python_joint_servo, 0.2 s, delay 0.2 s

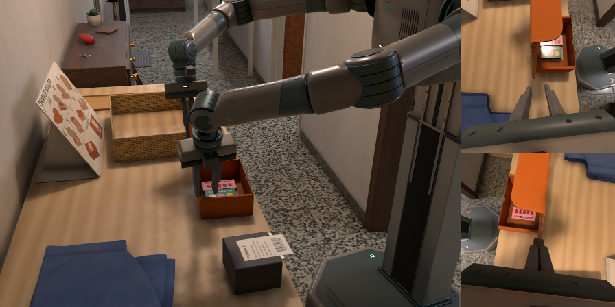R joints 75 46 -90 87 95 -63 -39, 665 -236 137, 5 36 -93, 97 -24 -4, 2. L joints 85 21 -105 62 113 -64 -62, 729 89 144, -8 -33 -94, -99 10 5, 34. Torso joints 800. Base. Camera 1075 1109 788, -33 -83 -45, -93 37 0
right.servo_j([1.307, 0.803, -1.567, 1.521, 1.654, -1.096, -0.675])
right.gripper.move(0.002)
left.servo_j([1.476, 0.364, -1.831, 1.075, 1.975, -1.122, -1.078])
left.gripper.move(0.034)
torso.move(0.800)
base.move(0.000, 0.000, 0.000)

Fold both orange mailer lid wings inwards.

right.servo_j([1.306, 0.805, -1.567, 1.524, 1.653, -1.093, -0.673])
right.gripper.move(0.000)
left.servo_j([1.437, 0.268, -1.782, 0.955, 1.979, -1.176, -1.236])
left.gripper.move(0.028)
